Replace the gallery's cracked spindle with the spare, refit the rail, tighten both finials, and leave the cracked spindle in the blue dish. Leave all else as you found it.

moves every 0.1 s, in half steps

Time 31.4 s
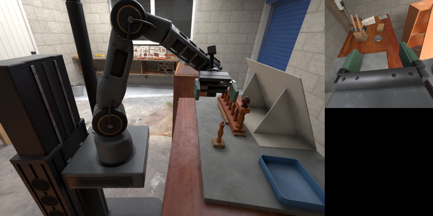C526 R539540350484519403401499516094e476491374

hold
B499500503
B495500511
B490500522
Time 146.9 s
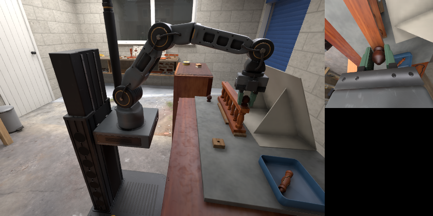C526 R581562384499600500593501464029e502502409

hold
hold
hold
R500500500
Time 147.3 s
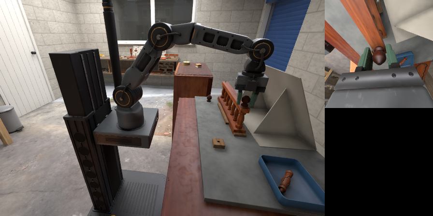C526 R582562384500600501593501462036e502502409

R499500499500474500500
R499500499500428500500
R500500500499396499500
R500500500497388500500
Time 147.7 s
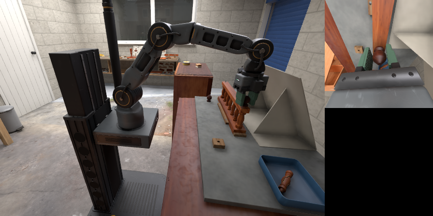C526 R581562384500600500598500520036e502502409

R500500500499386501500
R500500500499386501500
R500500500500388500500
R500500500500388500500
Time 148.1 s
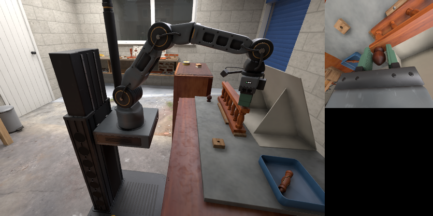C526 R581562384500600500548500588036e502502410

R501500499499386501500
R500500500497386500500
R500500500499386499500
R500500500500386500500
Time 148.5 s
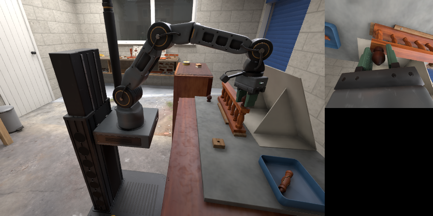C526 R581562384500600500464500593036e501501410

R501500499499386501500
R500500500497388500500
R499500501497388500500
R500500500499386501500
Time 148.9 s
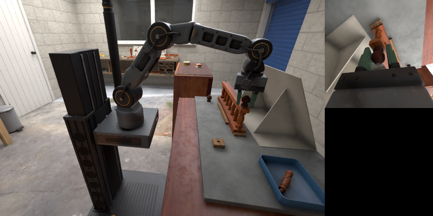C526 R581562384500600499405501532036e501501410

R501500499500386500500
R500500500500386500500
R500498500499414501464
R500500500500460500500
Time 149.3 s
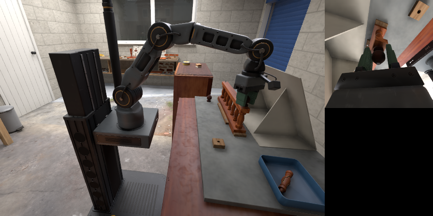C526 R582562384500600500407500462036e502502410

R500500500500490500500
hold
hold
R500502500
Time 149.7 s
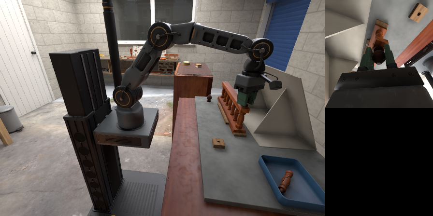C526 R582562384500600500408500461028e502502410

hold
hold
R500502500500526500500
R500502500501572499500
R500502500501604499500
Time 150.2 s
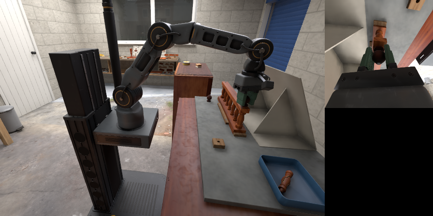C526 R582562384500600500400500496028e502502410

R500502500501614499500
R500502500501614499500
R500502500501614499500
R500502500501614499500
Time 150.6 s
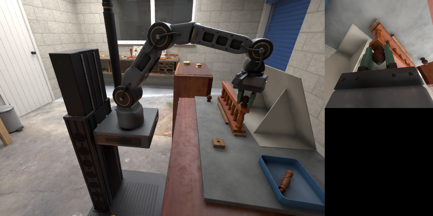C526 R581562384500600499433500574028e502502410

R500502500501614499500
R500502500501614499500
R500502500501612499500
R500502500501614499500
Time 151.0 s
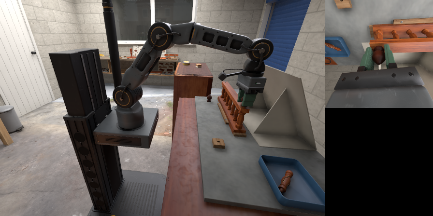C526 R581562384500600500514500599028e502502410

R500502500501614499500
R500502500500612500500
R500502500500614500500
R500502500501614499500
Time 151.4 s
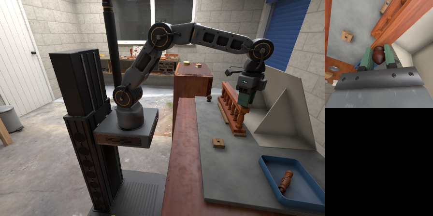C526 R581562384499600500578501562028e502502409

R500502500501614499500
R500502500501614499500
R500502500501612499500
R500502500501586499500
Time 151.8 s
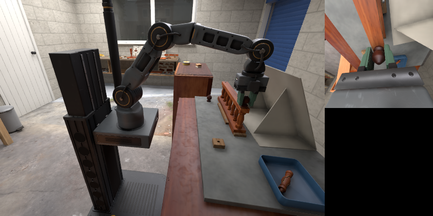C526 R581562384499600500596501472028e502502409

R500502500500542500500
hold
hold
R500502500500498500510
R500502500500498500508
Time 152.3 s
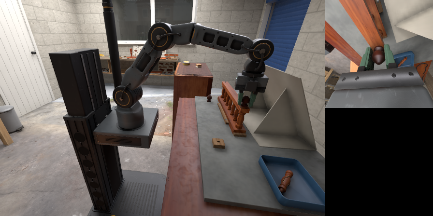C526 R581562384499600500593501462028e502502409

hold
hold
R500498500499492499500
R500500500500452500500
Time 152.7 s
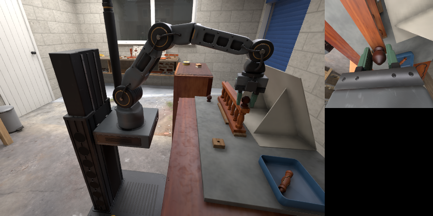C526 R581562384499600500594501465036e502502409

R500500500500408500500
R500500500500390500500
R500498500500388500500
R500500500499386501500
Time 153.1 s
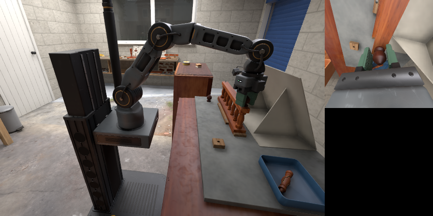C526 R581562384500600500592500540036e502502409

R500500500497386500500
R500500500500386500500
R500500500500386500500
R501500499499388501500
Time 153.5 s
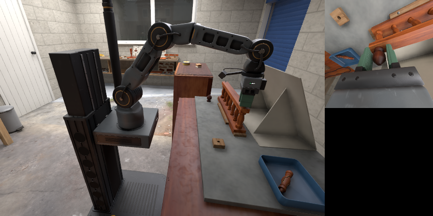C526 R581562384500600500527500596036e502502409

R500500500497388500500
R500500500499386499500
R500500500500386500500
R500500500499388501500
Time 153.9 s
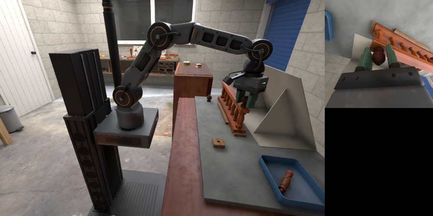C526 R581562384500600500444500583036e502502410

R500500500499388501500
R500500500499386501500
R500500500499386499500
R500500500499386499500
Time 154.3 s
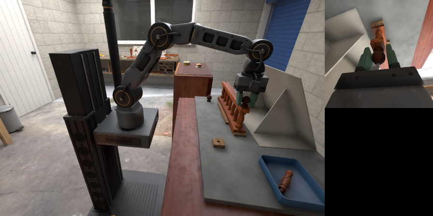C526 R582562384500600500401500511036e501501410

R500500500499394501464
R500500500499436501500
R500500500500478500500
hold
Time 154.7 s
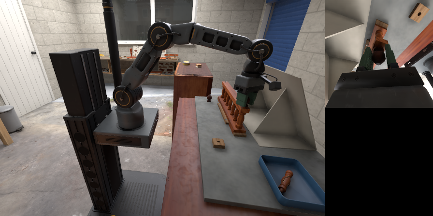C526 R581562384500600500408500461030e501502410

hold
hold
R500500500500508500500
R500500500500548500500
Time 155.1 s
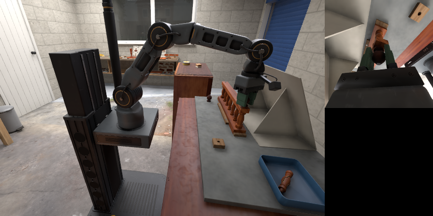C526 R582562384500600500407500463029e502502410

R500500500501592499500
R500500500501610499500
R500500500501614499500
R500500500501614499500
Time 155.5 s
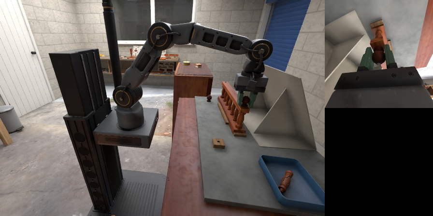C526 R582562384500600499408500539029e502502410

R500500500501614499500
R500500500501614499500
R500500500501612499500
R500500500501612499500
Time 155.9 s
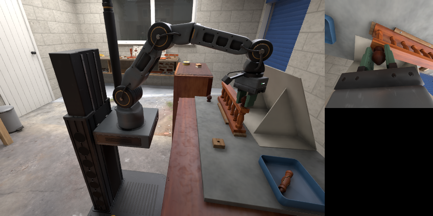C526 R581562384500600500470500596029e502502410

R500500500501614499500
R500500500501614499500
R500500500500614500500
R500500500500614500500
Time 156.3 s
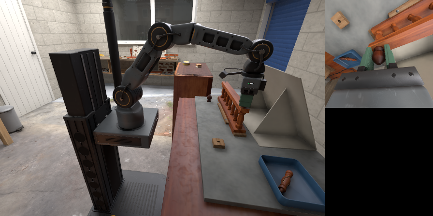C526 R581563384499600500554500584029e502502409

R500500500500612500500
R500500500500612500500
R499500501500614500500
R499500501501614499500
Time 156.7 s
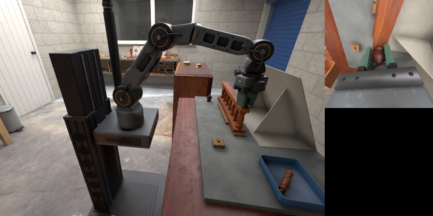C526 R582563384499600500599501513029e502502409

R499500501501606499510
R501500501500564500507
R501500501500522500500
hold
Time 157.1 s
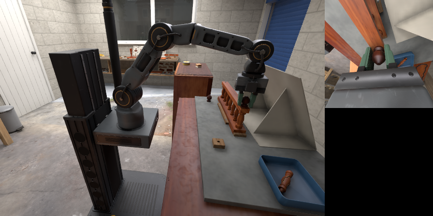C526 R581563384499600500593501463029e502502409

hold
hold
hold
hold
hold
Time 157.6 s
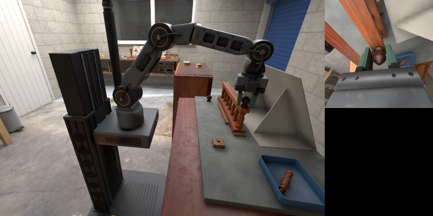C526 R582563384499600501593501462036e502502409

hold
R499500499500492500500
R500500500500452500500
R500500500499410499500
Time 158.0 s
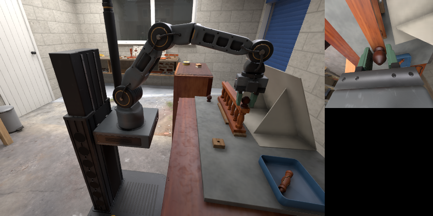C526 R581563384499600501598501478036e502502409

R500500500497390500500
R500500500499386501500
R501500499499386501500
R501500499500388500500
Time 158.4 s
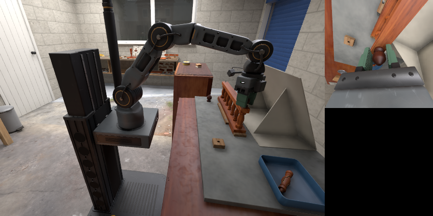C526 R582563384499600500580501559036e502502410

R500500500500388500500
R500500500499386501500
R500500500499386501500
R500500500500386500500
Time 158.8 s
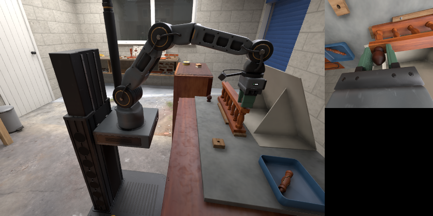C526 R582563384499600500506500600036e502502410

R499500499499386499500
R500500500497388500500
R500500500499388501500
R500500500499388501500
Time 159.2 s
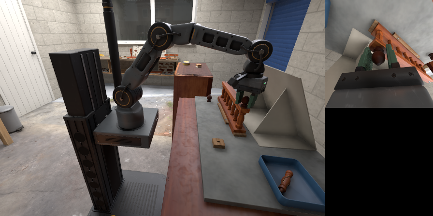C526 R582563384500600500428500569036e502502410

R500500500500386500500
R500500500500386500500
R500500500499388501500
R500500500497394500464
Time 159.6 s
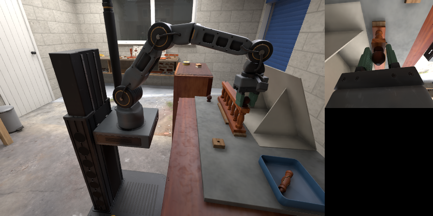C526 R581563384500600500401500489036e502502409

R500500500499434499500
hold
hold
hold
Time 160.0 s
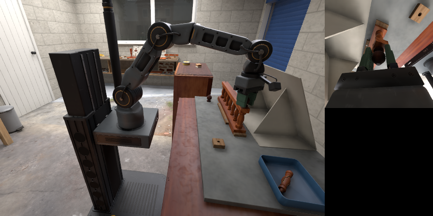C526 R582563384501600500408501461029e501501410

hold
R500500500501508501500
R500500500501546501500
R500500500500586500500
